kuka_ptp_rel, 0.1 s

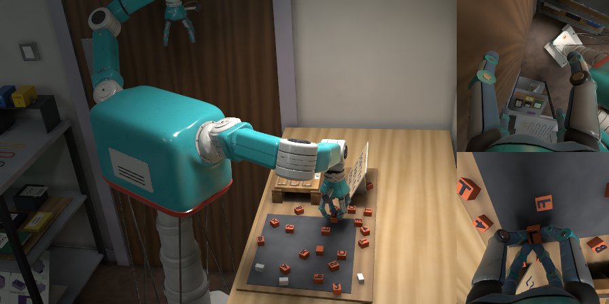R joints 98 128 -124 132 -96 67 139, 213 -520 49, -3 -5 -100, 47 88 -6, 11, tips 0 -17 122, 23 0 123, 0 8 118, -10 0 119. L joints 127 72 -88 85 -56 111 -47, 419 301 419, 0 0 -100, 0 -100 0, 126, tips 0 73 123, 73 0 123, 0 -73 123, -73 0 123. Torso joints 443. Base. Camera -961 -1281 1092, 61 62 -50, 66 -74 -11

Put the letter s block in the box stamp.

R: PTP_REL {A1 -0.33, A2 -1.32, A3 -0.73, A4 -0.79, A5 0.13, A6 -0.67, A7 0.25}
R: GRIP(0.0)
